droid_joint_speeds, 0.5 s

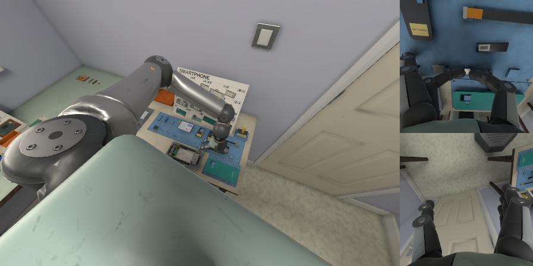R joints -2 132 14 120 -74 41 42, 396 -399 1214, 0 0 -100, 0 100 0, 126, tips 0 -75 145, 23 74 147, 0 74 147, -23 74 147. L joints 78 30 -113 103 -63 -17 -97, 430 132 790, 0 -1 -100, 18 -98 1, 5, tips 0 13 129, 23 -95 136, 0 -9 131, -23 -95 135. Torso joints 791. Base. Head 33 58. Camera 112 36 1503, 44 29 -85, 55 -84 0

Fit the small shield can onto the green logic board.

[0.00, 0.00, 0.00, 0.00, 0.00, 0.00, 0.00, 0.00, 0.000, 0.000, 0.000, 0.000, 0.000, 0.000, 0.000, 0.000, 0.000, 0.000, 0.000, 0.000, 0.03, 0.02, 0.02, 0.06, -0.04, 0.01, 0.04, 1.00, 0.000, 0.000, 0.000, 0.000, 0.008, 0.004, 0.000, 0.000, 0.000, 0.000, 0.004, 0.001, 0.000, 0.000, 0.000, 0.000, 0.00, 0.00]
